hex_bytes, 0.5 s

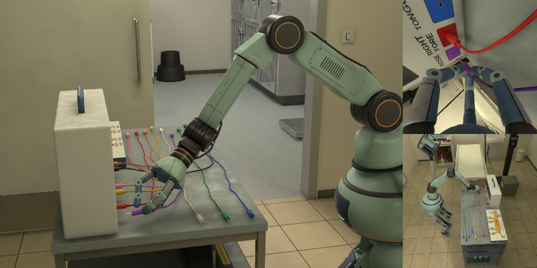R -152 572 1196, -56 57 -60, 81 52 -27, 10, tips 0 -19 147, 9 4 146, -9 5 146. Base. Camera 621, 0 30 95, 100 1 0

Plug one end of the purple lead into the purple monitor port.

80E7DE8358097FF818FFF800800800800800800800800800800800800
